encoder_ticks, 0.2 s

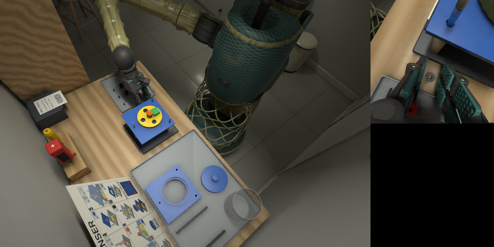R joints 121 72 67 131 113 67 -29, 548 -228 45, 5 42 -91, 99 -12 -1, 28. Torso joints 473. Camera 916 192 879, -42 -22 -88, -60 80 9
3425,2866,2807,3534,3336,2810,1719,28,473

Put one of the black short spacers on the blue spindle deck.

3417,2860,2800,3537,3323,2795,1724,28,473
